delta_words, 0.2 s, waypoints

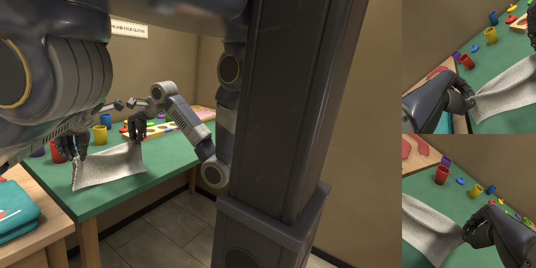R -224 312 782, -9 100 1, -76 -8 64, 4, tips 15 35 125, 22 54 126, 4 55 126, -12 47 122, -28 49 110. L -347 310 621, -3 100 9, 77 8 -64, 4, tips 15 -36 124, 21 -55 126, 4 -55 126, -13 -49 122, -28 -51 110. Base. Camera 417, 2 33 94, 100 -7 0

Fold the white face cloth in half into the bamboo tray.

R left 5 up 35 away 5 tipaway 1 tipleft 1 close 4t501504499i499496499m500499499r500502500l500501500 L left 10 up 35 away 10 tipaway 0 close 3t500498500i500502499m500501499r500499500l500498500 B500500500
